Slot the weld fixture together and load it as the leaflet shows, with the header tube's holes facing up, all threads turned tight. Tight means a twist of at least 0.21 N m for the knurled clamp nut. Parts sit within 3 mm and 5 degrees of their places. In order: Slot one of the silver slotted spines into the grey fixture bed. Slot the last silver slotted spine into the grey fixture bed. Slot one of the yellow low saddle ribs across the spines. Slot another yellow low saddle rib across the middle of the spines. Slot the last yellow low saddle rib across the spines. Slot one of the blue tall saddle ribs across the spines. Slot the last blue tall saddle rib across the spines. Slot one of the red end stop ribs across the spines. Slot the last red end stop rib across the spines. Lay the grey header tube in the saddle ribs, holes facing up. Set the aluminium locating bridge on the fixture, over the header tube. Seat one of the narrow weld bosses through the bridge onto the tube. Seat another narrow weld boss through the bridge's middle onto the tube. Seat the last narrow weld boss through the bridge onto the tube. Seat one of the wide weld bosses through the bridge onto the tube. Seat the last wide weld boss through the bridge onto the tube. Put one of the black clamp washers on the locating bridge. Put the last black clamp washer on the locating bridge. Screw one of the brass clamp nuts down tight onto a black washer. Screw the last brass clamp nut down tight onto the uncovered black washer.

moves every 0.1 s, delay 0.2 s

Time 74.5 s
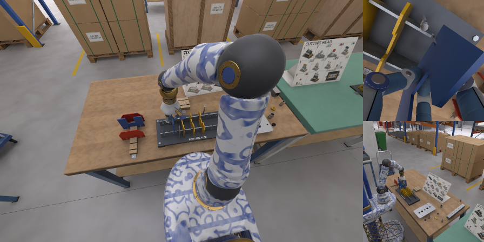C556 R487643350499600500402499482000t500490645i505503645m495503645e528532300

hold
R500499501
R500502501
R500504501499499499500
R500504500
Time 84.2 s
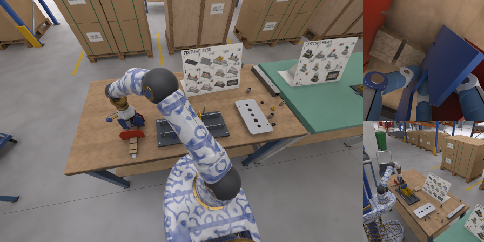C556 R427664357500600499482500598004t500487647i508505646m494504647e487560320

R500489500
R500479500
R501469500
R503462500500501500500i472482474
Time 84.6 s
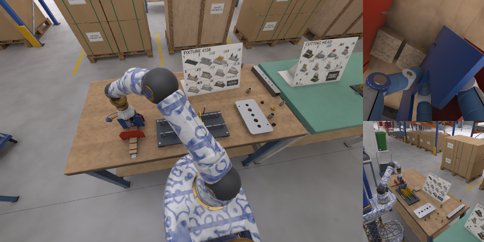C556 R427662357500600499482501598000t500490646i505504645m495504646e488559320

R510462501500504500500
R520465501500508500500
R534469501500513500500
R544471501500517500500
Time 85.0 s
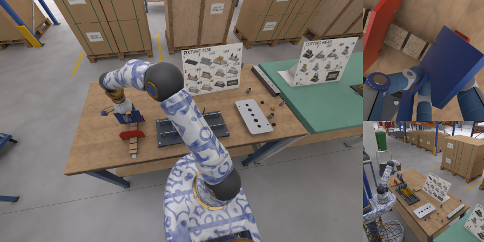C556 R429649357500600500484500599000t500490646i505504645m495504646e492553317

R550474501500519499500
R552477502499520499500
R553480501499521499500
R555482501500522499500
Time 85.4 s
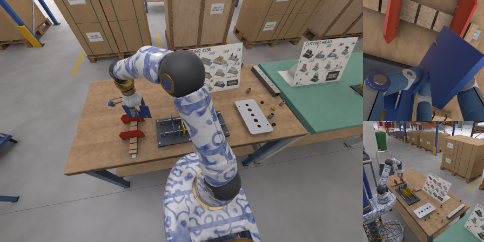C556 R446637358499600500506500600000t500490646i505504645m495504646e503542310

R555484501500522500500
R555485502499521500500
R555485502499521499500
R555486501499522499500
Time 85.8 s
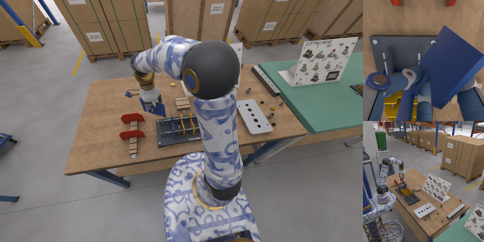C556 R468630358499600500536500593000t500490646i505504645m495504646e515534301

R556487501500522499500
R556488501500521499500
R556489501499522499500
R556490501499522499500
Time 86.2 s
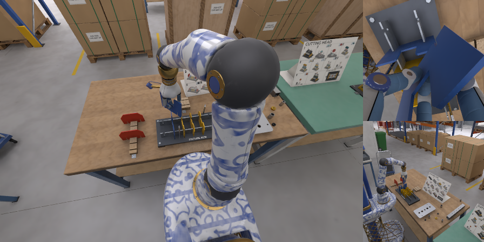C556 R491624359499600500562501578000t500490646i505504645m495504646e524530292

R556492502500522499500
R556494502500522499500
R556497501500522499500
R555500501500521499500
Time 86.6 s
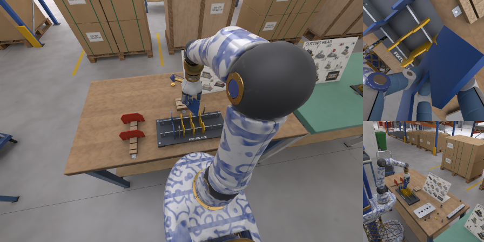C556 R514621360499600500584501555000t500490646i505504645m495504646e530528286

R548506501500518499500
R538514501500515499500
R524522501500510499500
R513528500500505499500
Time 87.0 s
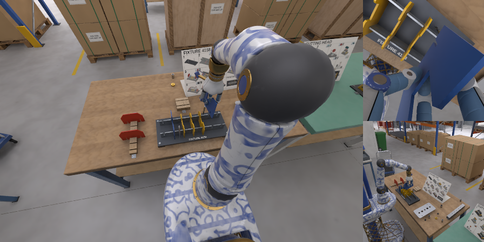C556 R536621361499600500596501528000t500490646i505504645m495504646e533528286

R505533500
R501536499
R500531499
R500522499
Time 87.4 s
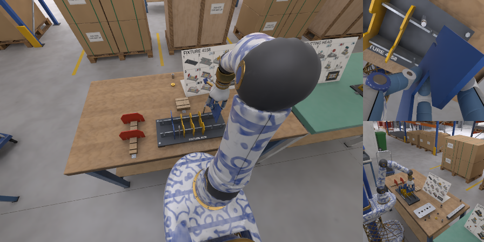C556 R543633361500600500598500518000t500490646i505504645m495504646e533529292

R499511499500500500500
R499503500
hold
hold
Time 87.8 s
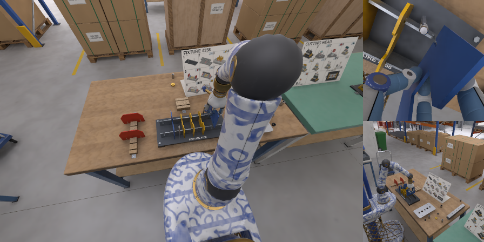C556 R543643361500600499598500519000t500490646i505504645m495504646e533531298

hold
R500501499
R501503498501500501500
R501504499
R500504499
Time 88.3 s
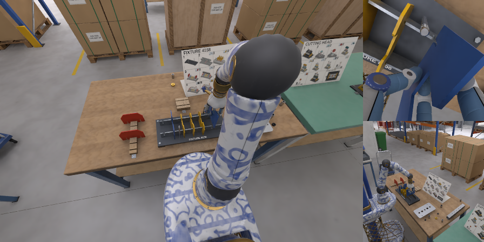C556 R543644361500600499598500519000t500490646i505504645m495504646e533531298

R500504500
R500504500
R500504500
R500505499
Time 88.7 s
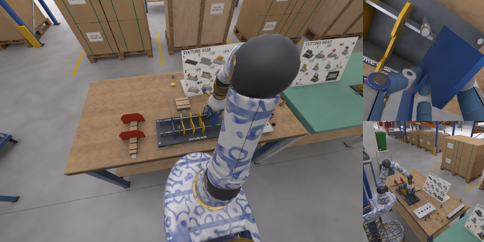C556 R543646361499600500598501519000t500490646i505504645m495504646e533531299

R500505499
R500505500
R500504500
R500504500
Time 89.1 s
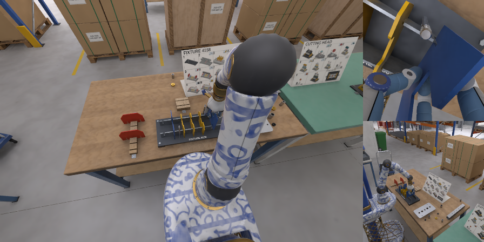C556 R543649361499600500598501519000t500490646i505504645m495504646e533532301

R500505500
R500505500
R500505500
R500504499
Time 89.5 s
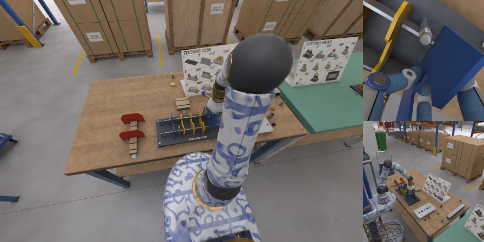C556 R543652361499600500598501518000t500490646i505504645m495504646e533533303

R500504499
R500504500
R500505500
R500505500
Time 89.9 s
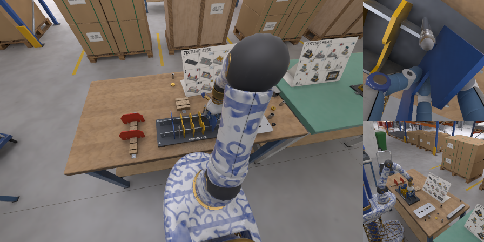C556 R543654361499600500598501518000t500490646i505504645m495504646e533533304

R500504500
R500504500
R500505500
R500505500
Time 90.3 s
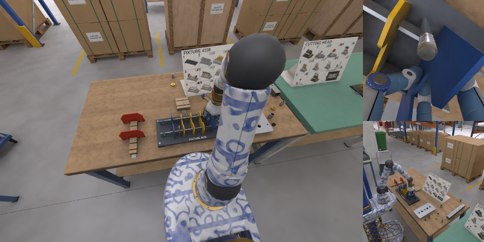C556 R543656361499600500598501519000t500490646i505504645m495504646e533534306

R500505500
R500504500
R500503500
R500502500
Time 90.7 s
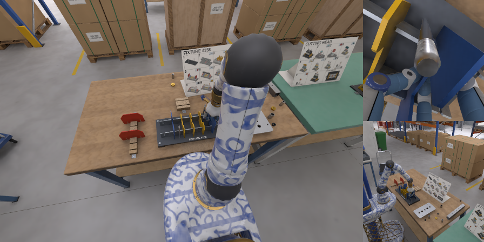C556 R543659361499600500598501518000t500490646i505504645m495504646e533535308

hold
R500499500
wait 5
Rt500515492i483489488m518489487
Rt500501499i498499499m502499499
R500499500t500499500i501500500m499500500
R500498500t500499500i501501500m499500500
R500497500t500499499i501500499m499500499
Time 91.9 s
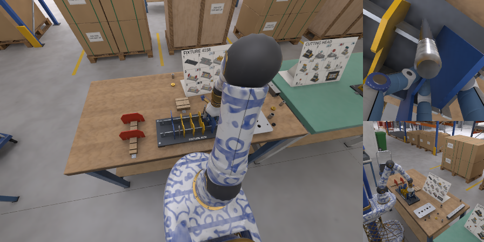C556 R543659361499600500598501518001t500489646i506505645m494505646e533535308

R500495500t500498499i502501499m499501499
R500488500t500493499i506503500m492504499
R500479500t500493500i508503501m490504500
R500469500t500496501m492503501
